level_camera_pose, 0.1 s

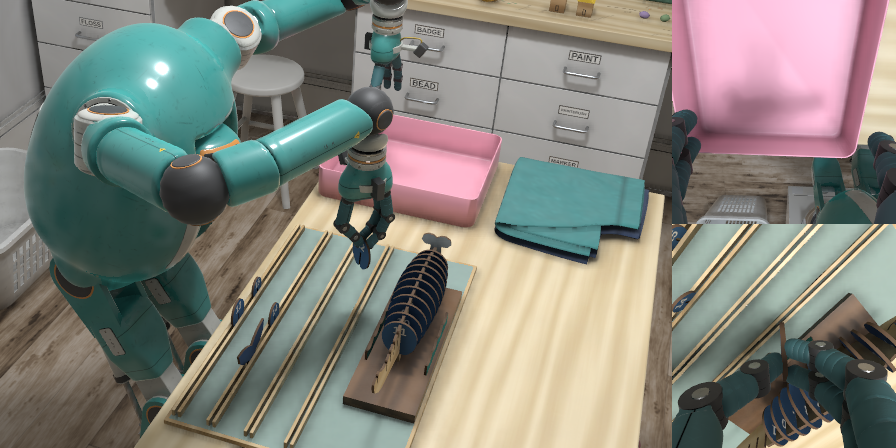R 78 892 1262, 1 100 3, 87 -2 49, 0, tips 0 -7 145, 12 8 146, -12 8 146. L 128 873 1728, 1 100 0, -34 0 -94, 126, tips 0 75 145, 12 -74 147, -12 -74 147. Base. Camera 1062, 2 57 82, 100 -4 0
R520723566501600503587498549000t500500500i500500500m500500500 L532718682501600500466500406126t500500500i500500500m500500500 B500500500

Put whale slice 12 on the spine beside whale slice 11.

R523721554502600503575497566000t500521488i500484492m500484492
